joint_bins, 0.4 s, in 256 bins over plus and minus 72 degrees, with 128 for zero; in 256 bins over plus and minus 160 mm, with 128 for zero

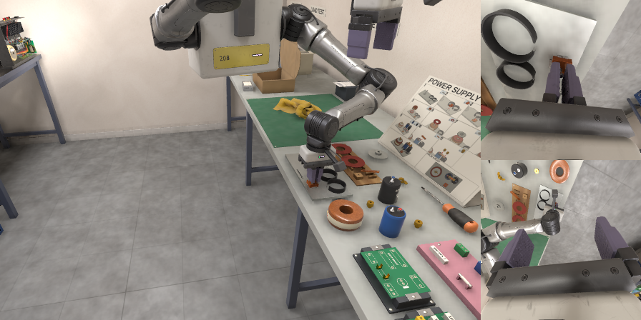R joints 112 -3 -95 50 -69 97 34, 601 66 1308, 3 3 -100, 34 -94 -2, 94. L joints 59 29 -84 103 -119 86 63, 455 90 896, 0 0 -100, -16 -99 0, 8. Torso joints 503. Base. Camera 1089 -418 1429, -79 32 -52, 38 93 0

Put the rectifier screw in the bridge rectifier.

128 128 128 128 128 128 128 255 128 128 128 128 128 128 128 62 128 128 128 128
